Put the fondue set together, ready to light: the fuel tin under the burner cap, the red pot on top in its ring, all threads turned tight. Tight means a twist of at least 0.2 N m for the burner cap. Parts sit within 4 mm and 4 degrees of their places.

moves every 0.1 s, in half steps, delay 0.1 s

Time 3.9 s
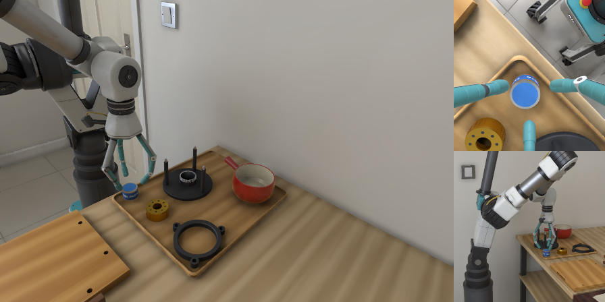C530 R445614395499600500544500590056t500466699i530517699m470517699e386486353

R501532497t500507500i495497500m505497500e554438617
R499522498t500512500i490494500m510494500e534470568
R500510500500502500500t500512500i490494500m510494500
Rt500505500i496498500m504498500
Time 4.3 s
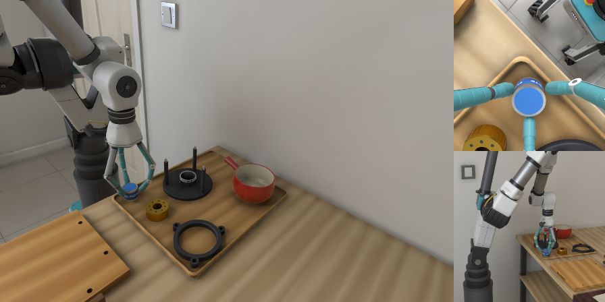C530 R445620394500600500545500589037t500477700i522513700m478513699e394473375

Ri498499499m503498499
Rt500506498i491494497m509494497
Rt500512496i484491495m516490495
Rt500513495i482490494m518489494
R499498503
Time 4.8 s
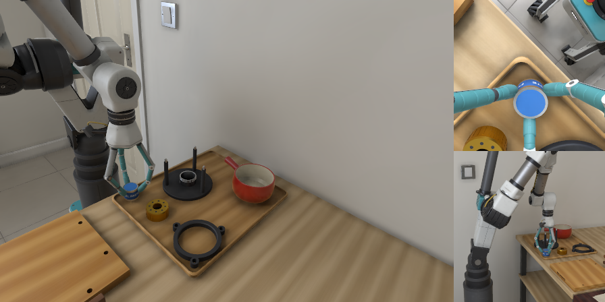C530 R445620394500600500545500589035t500478699i521512699m479513699e394473375

hold
R499488503500498500500t500512497
R499462503500492500500e457514451
R503428505500486500500e424526417
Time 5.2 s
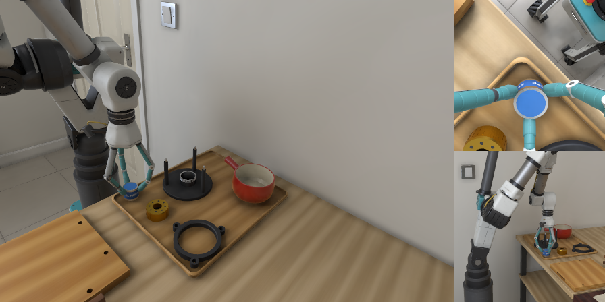C530 R445618394500600500544500590034t500478698i521512699m479513699e392473373

R509394507500480500500e407544392
R521376511500476500500e421556396
R546376522500472500500e466550427
R573394536498472501500e522546454
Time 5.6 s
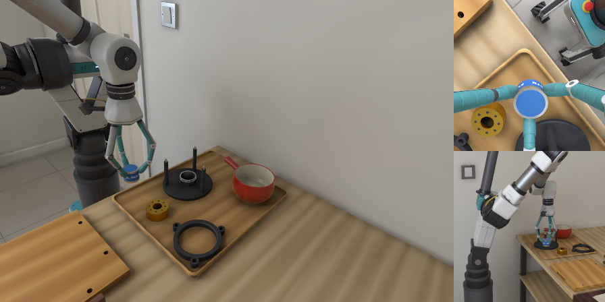C530 R447602395500600500534500594034t500478698i521512699m479512699e381478360

R600426550498472501500e574538483
R618458560500472500500e606534506
R627482564500472500500e619530524
R624494563500472500500e618528536
